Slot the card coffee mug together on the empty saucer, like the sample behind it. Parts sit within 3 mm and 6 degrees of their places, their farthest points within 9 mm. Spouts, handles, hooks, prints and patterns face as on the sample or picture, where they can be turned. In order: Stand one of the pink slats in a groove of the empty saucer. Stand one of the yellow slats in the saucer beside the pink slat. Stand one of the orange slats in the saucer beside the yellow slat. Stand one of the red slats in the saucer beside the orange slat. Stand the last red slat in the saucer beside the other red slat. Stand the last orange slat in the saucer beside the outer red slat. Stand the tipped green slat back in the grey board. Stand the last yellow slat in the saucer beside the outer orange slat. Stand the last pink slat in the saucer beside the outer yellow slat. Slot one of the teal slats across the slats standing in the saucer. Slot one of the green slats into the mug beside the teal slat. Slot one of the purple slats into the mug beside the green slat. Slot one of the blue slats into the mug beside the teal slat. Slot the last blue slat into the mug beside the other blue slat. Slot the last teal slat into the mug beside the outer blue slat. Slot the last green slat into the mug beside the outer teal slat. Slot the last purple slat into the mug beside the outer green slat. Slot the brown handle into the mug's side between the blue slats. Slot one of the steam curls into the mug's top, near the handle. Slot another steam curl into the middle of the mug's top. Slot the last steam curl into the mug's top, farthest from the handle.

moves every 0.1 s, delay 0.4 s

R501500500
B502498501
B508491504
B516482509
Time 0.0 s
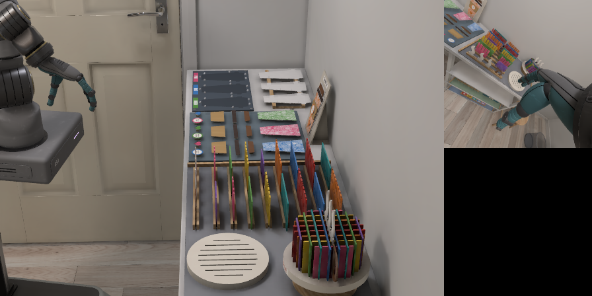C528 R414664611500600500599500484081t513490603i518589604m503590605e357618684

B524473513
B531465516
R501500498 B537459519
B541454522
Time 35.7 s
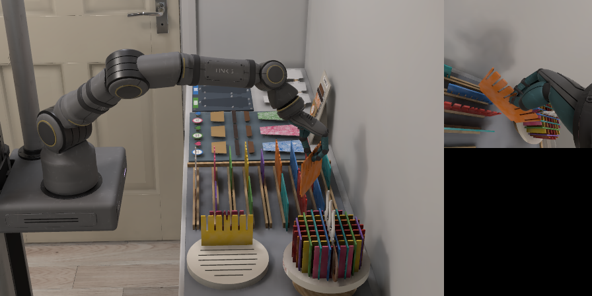C528 R545696604500600500588500453000t513534604i518545604m504544603e446638598

R460500475500527501500
R460499475500527501500
R461499475500527501500
R460500475500527501500
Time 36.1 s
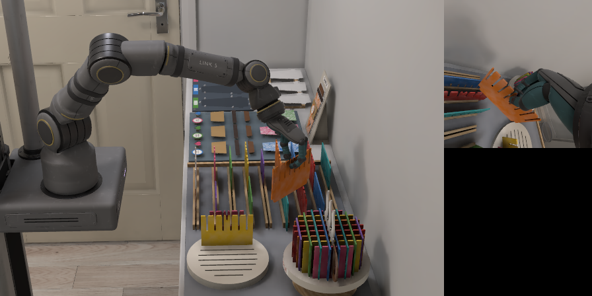C528 R533696596501600500571500429000t513534603i518545604m504544603e438631600

R460500475500527501500
R460500475500527501500e484492507
R461500476499527501500e485493506
R462500476499526500500
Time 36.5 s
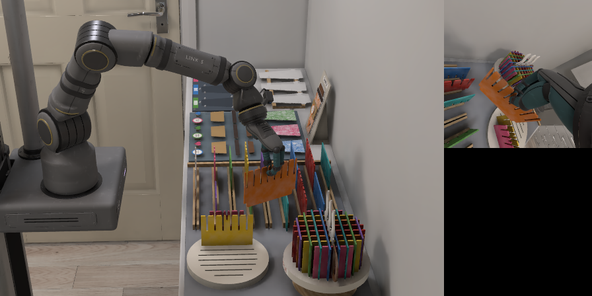C528 R520696588500600500547500412000t513534603i518545604m504544603e431626603

R464499478499525500500
R470499481500521500500
R477500486500516501500
R487500491
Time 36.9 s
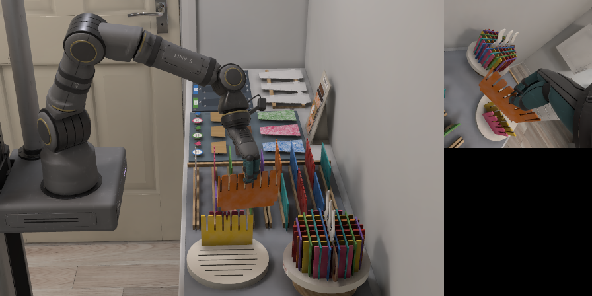C528 R508696581500600500520500402000t513534603i518545604m504544603e426623606

hold
hold
hold
hold
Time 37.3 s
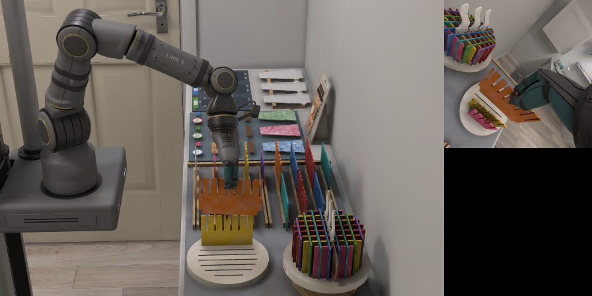C528 R501696576500600500504500400000t513534603i518545604m504544603e424622608

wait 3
R501500500
hold
hold
R500502499501498499500
R500505499501496498500
R499509498502494497500
R499515499502493497500
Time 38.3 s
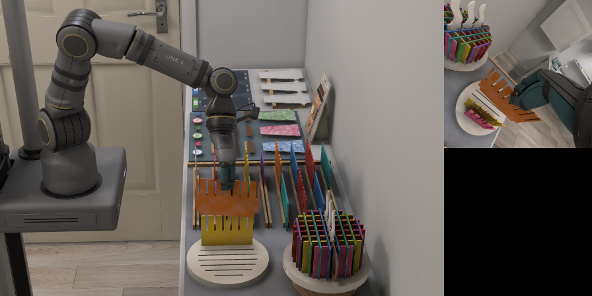C528 R501696576500600500503500400000t513534603i518545604m504544603e424622607

R499525499
R500535499
R500542500
R501544500
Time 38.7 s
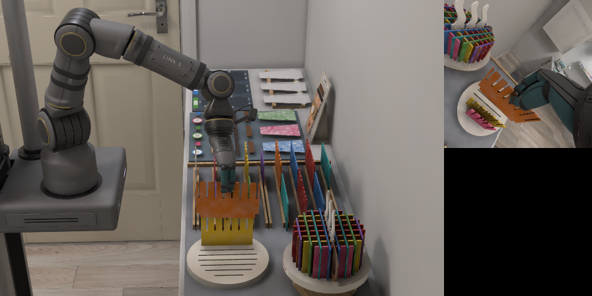C528 R501699576502600502509501400000t513534603i518545604m504544603e423622608

R500539500500499500500e514510483
R500530500
R500519500
hold
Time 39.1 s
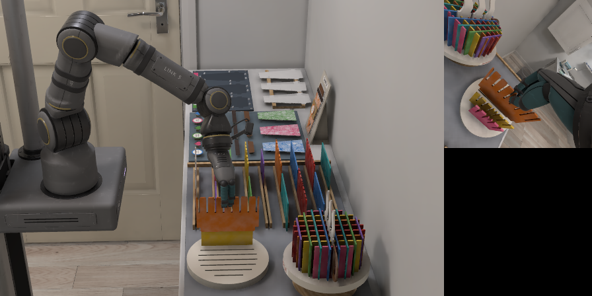C528 R501710576503600502511502401000t513534603i518545604m504544603e426624605

hold
hold
hold
R500500499
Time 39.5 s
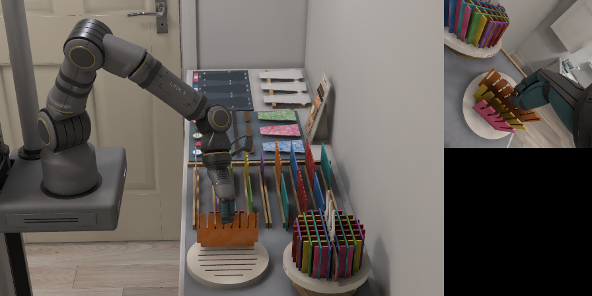C528 R501718576503600502511502401000t513534603i518545604m504544603e429626601

R500501499
R500504499
R500507500
R500509500
R500509500
R500509500
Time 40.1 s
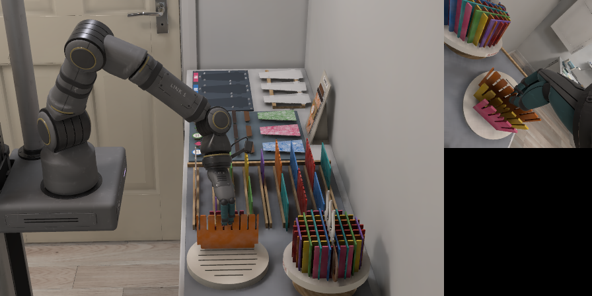C528 R501718576503600502511502401000t513534603i518545604m504544603e429626601

R500509500
hold
R500505500
hold
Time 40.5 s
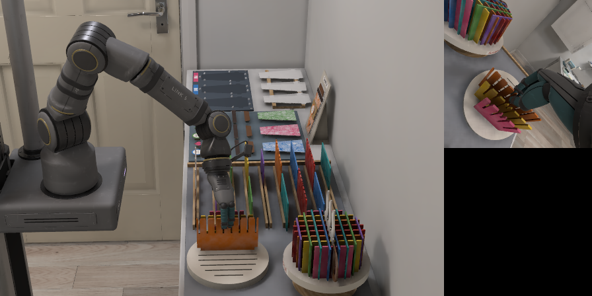C528 R501721576503600502511502401000t513534603i518545604m504544603e431627600

hold
Rt499502500i500498500m499500501
Rt499502501i500496500m499501502
hold
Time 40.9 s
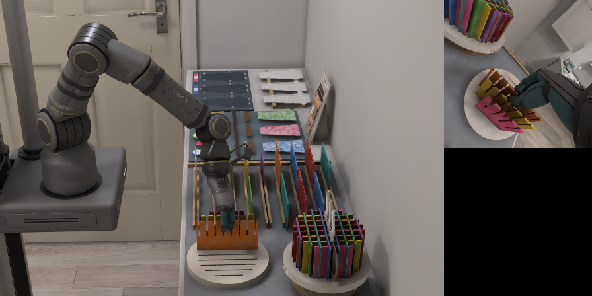C528 R500722576503600502511502401000t513534603i518545604m504544603e431627600

Rt500502500i500498500m500499500
R500501499t500501498i500501499m501499498
hold
hold
hold
